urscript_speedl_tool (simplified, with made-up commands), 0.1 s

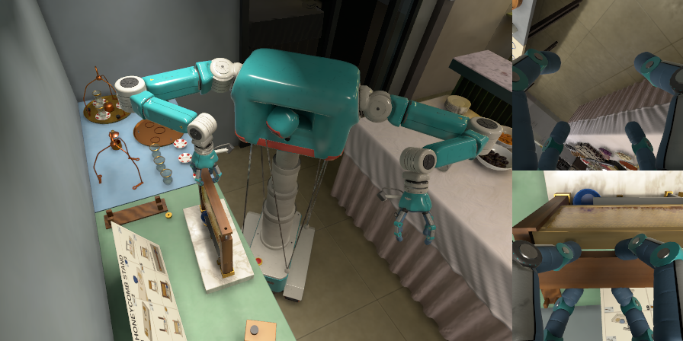R -134 838 782, 0 100 -1, -41 -1 -91, 42, tips 0 -28 122, 28 0 122, 0 28 122, -28 0 122. L 481 778 528, 7 82 -57, -34 55 76, 82, tips 0 48 123, 48 0 123, 0 -47 123, -48 0 123. Base. Camera 1160, 3 71 70, 100 -4 0

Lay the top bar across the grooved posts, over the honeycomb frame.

right: speedl(in_tool([-0.003, -0.002, 0.038, 0.00, 0.00, 0.00]), a=5)
right: rq_move(200)
right: set_thumb([0.000, 0.000, 0.000])
right: set_index([0.000, 0.005, 0.010])
right: set_middle([0.000, 0.000, 0.000])
right: set_ring([0.000, 0.010, 0.005])
left: speedl(in_tool([0.000, 0.000, 0.000, 0.00, 0.00, 0.00]), a=5)
left: rq_move(90)
left: set_thumb([0.000, 0.000, 0.000])
left: set_index([0.000, 0.000, 0.000])
left: set_middle([0.000, 0.000, 0.000])
left: set_ring([0.000, 0.000, 0.000])
set_base([0.000, 0.000, 0.00])
